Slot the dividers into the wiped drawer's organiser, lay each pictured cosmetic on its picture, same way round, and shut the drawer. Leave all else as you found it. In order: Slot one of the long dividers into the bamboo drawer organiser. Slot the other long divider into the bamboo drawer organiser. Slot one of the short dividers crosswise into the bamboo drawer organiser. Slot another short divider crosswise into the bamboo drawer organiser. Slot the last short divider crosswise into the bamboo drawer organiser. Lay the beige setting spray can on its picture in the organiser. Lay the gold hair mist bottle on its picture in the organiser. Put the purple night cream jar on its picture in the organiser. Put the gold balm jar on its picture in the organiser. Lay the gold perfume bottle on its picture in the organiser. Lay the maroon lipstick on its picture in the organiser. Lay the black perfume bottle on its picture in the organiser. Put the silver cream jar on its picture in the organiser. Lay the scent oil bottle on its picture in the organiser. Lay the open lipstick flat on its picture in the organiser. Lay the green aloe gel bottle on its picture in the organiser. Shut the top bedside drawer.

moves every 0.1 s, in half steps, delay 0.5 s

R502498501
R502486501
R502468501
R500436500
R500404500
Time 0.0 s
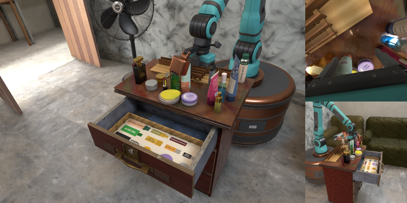C536 R541617439500600500564500423110

R500376500
R502358501
R494350498497492500500
R482346490496482502500
R466362482492464504500
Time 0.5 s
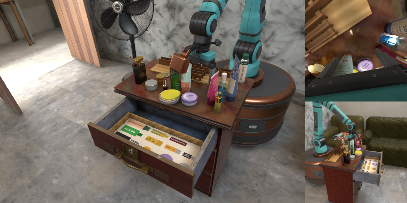C536 R541614439500600500564500423110

R447388472488448505500
R436414466482436505500
R430430461481430503500
R430436460478428501500
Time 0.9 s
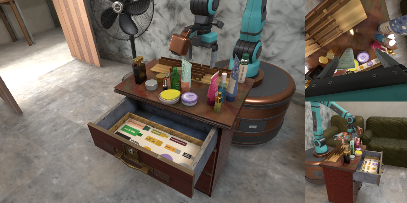C536 R541596439500600500564500423110

R431438460478428499500
R431436462479428497500
R431438461479428495500
R432436461480428495500
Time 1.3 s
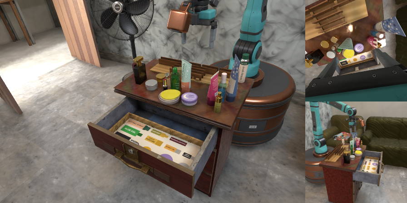C536 R534574435499600494581497441110

R434438461481430493500
R436436463482430491500
R436436465483430487500
R436436464486428486500
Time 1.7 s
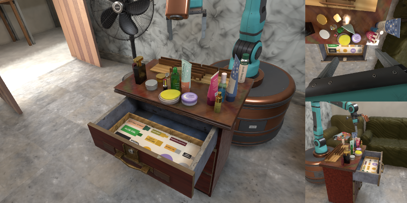C536 R523564429504598483597492477110

R436436466487428485500
R437438467489430483500
R439438469491432482500
R444444473492438481500
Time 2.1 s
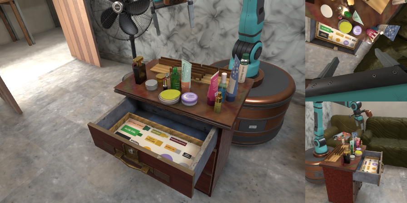C536 R512554423515596476598488517110

R452450477495446484500
R464462484498458487500
R475472488499470490500
R486482493500482494500
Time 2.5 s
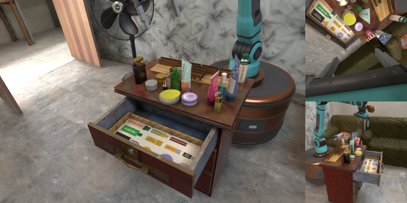C536 R502544417532592478583484554110

hold
hold
hold
hold
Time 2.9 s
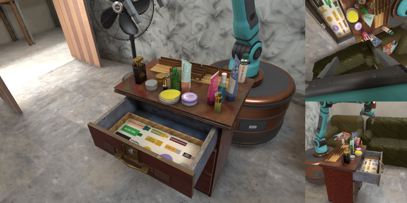C536 R493536413545588487561481577110

hold
hold
R504494502
hold
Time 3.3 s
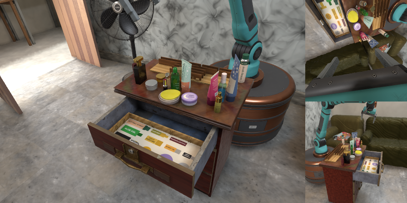C536 R491534412548587491554479582110

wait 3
E500503
E502520
E505550
E509586
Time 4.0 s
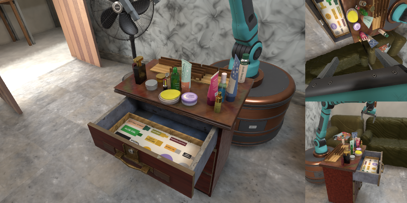C536 R491534412548587491554479582110

E512617
E514634
E514635
E512618
E508587
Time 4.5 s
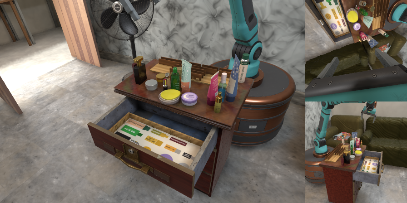C536 R491534412548587491554479582110

hold
hold
hold
hold
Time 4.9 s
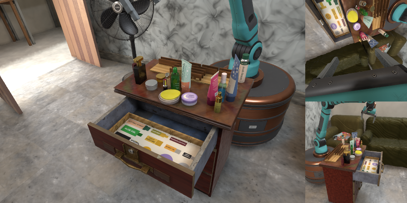C536 R491534412548587491554479582110

hold
hold
hold
hold
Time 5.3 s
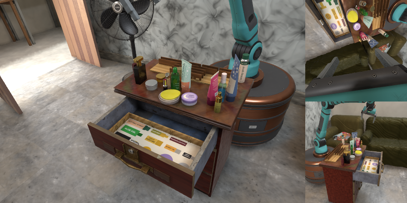C536 R491534412548587491554479582110

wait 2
R510508515499500503500
R520520530499498506500
R539540558501498512500
R554556582503496515494
R565572603503496519500
R574580616504496521485
R577586621504496524500
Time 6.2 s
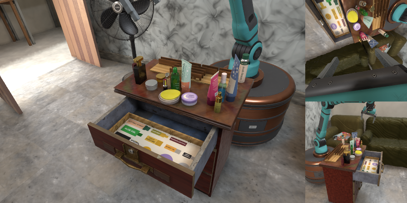C536 R492534412548587491554479582110

R580588625504496524484
R580590625504496524500
R580590627505498523487
R580590627505498523500
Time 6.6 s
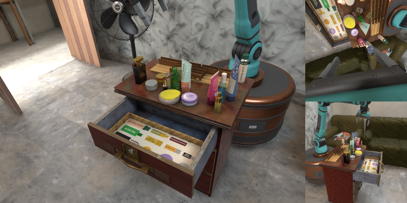C536 R500544425541591492554483582096

R580588627505498526494
R580588625505498526500
R581586624505498526497
R578586623505498523500
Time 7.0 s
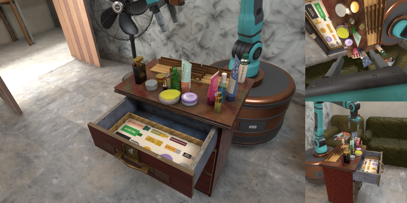C536 R510556442531595494554488583079

R575584618504498521500
R569574605503498519500
R558562589504500517500
R544544567504500514500
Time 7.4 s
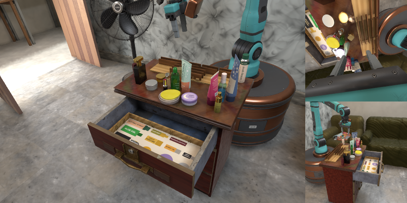C536 R524573464517599497555493583057

R530530547
R517516527502500506500
hold
hold
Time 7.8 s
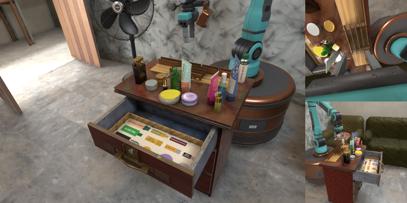C536 R536586482505600499554498584057

hold
hold
hold
hold
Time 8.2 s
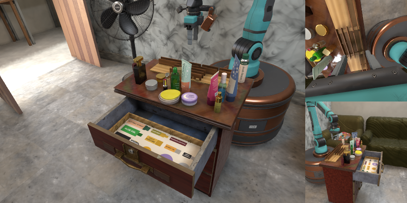C536 R540591490500600500554500584057

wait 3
R501518502500500500489
R500540500500500500467
R500578500
R502606499499500498480
R502624499
R503628501
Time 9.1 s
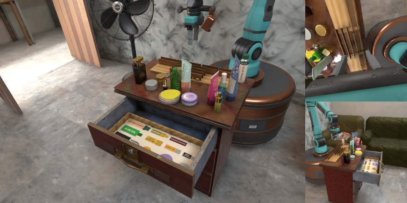C536 R540591490500600500554500584057

R501614502
R501594502
R503568501
R503548501
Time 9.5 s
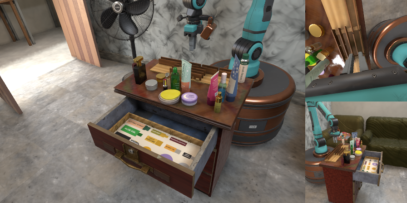C536 R540603490500600500554500584016

R503528501
hold
hold
R501498502500500500484
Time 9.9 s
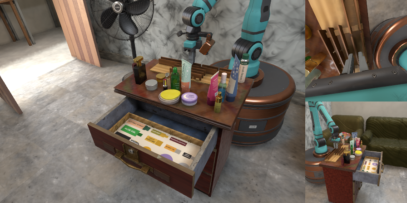C536 R540621490501600500555500584016

hold
hold
hold
R502498499
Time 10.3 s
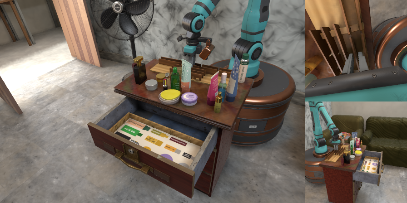C536 R540626490501600500554500584016

hold
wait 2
R501480502
R500458500
R498430497
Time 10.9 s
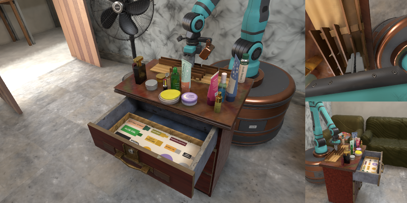C536 R540626490501600500555500584003

R492408488
R477388468
R459374443
R443370420
R433372405
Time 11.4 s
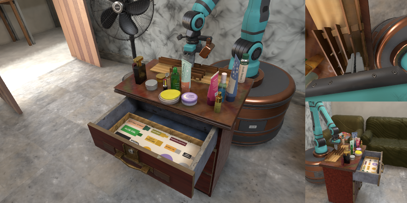C536 R540623490501600500554500584003

R426384393
R418398384
R410422372
R404446364
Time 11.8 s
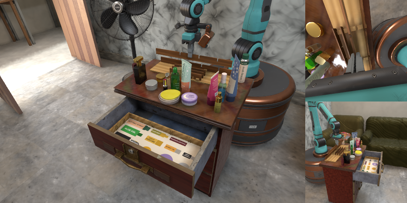C536 R536606484501600500555500584003

R403474358
R402500356
R405524357
R407546360499500503500
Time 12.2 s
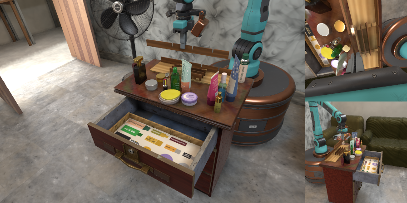C536 R525588468501600500555499584003

R413570366
R421590372
R431610383
R438624395
